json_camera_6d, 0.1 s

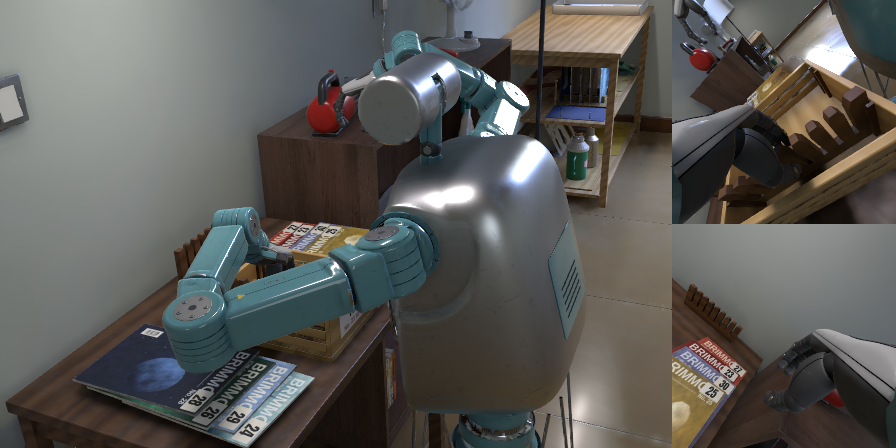R 41 -237 1841, -9 87 48, -90 -28 34, 38, tips 15 19 124, 21 72 126, 4 72 125. L -108 141 1525, 7 91 41, -37 41 -83, 30, tips 15 -25 124, 21 -69 125, 4 -69 126. Base. Camera 842, -6 -91 -41
{"right": {"position": [0.041, -0.237, 1.841], "rotation": [-0.431, 0.404, -0.807, -0.898, -0.278, 0.340], "gripper": 0.038, "thumb": [0.015, 0.019, 0.124], "index": [0.021, 0.072, 0.126], "middle": [0.004, 0.072, 0.125]}, "left": {"position": [-0.108, 0.141, 1.525], "rotation": [0.926, 0.092, -0.366, -0.370, 0.410, -0.834], "gripper": 0.030, "thumb": [0.015, -0.025, 0.124], "index": [0.021, -0.069, 0.125], "middle": [0.004, -0.069, 0.126]}, "base": [0.000, 0.000, 0.000]}

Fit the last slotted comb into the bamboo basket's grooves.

{"right": {"position": [0.041, -0.237, 1.841], "rotation": [-0.431, 0.404, -0.807, -0.898, -0.278, 0.340], "gripper": 0.031, "thumb": [0.015, 0.023, 0.124], "index": [0.021, 0.070, 0.125], "middle": [0.004, 0.071, 0.125]}, "left": {"position": [-0.108, 0.141, 1.525], "rotation": [0.926, 0.092, -0.366, -0.370, 0.410, -0.834], "gripper": 0.030, "thumb": [0.015, -0.024, 0.124], "index": [0.021, -0.069, 0.125], "middle": [0.005, -0.069, 0.126]}, "base": [0.000, 0.000, 0.000]}
